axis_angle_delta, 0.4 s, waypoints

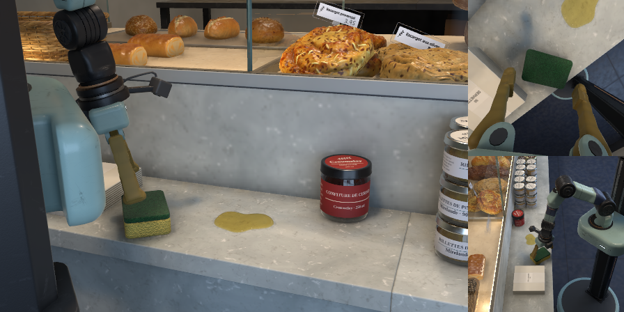R 266 -183 72, -3 -20 -98, -99 16 0, 100. Camera -483 -36 362, 87 -36 -33, -39 -92 -2

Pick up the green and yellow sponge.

position: -0.2 -1.0 -1.8; rotation: -0.01 -0.01 -1.00 1.3
